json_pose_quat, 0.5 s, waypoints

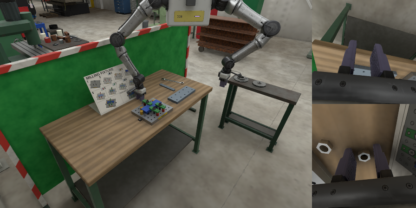R 204 -368 894, 0 0 -100, -66 -75 -1, 34. L 250 280 1040, 0 0 -100, 79 -62 0, 28. Base. Camera 1514 -259 1739, -82 1 -57, 2 100 -1
{"right": {"position": [0.204, -0.368, 0.894], "rotation": [0.002, -0.935, 0.353, -0.002], "gripper": 0.034}, "left": {"position": [0.250, 0.280, 1.040], "rotation": [0.001, -0.899, -0.439, 0.001], "gripper": 0.028}, "base": [0.000, 0.000, 0.000]}

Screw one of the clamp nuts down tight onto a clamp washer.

{"right": {"rotation": [0.001, -0.935, 0.354, 0.002], "gripper": 0.000}, "left": {"position": [0.249, 0.280, 1.040], "rotation": [-0.003, -0.899, -0.439, -0.002]}}
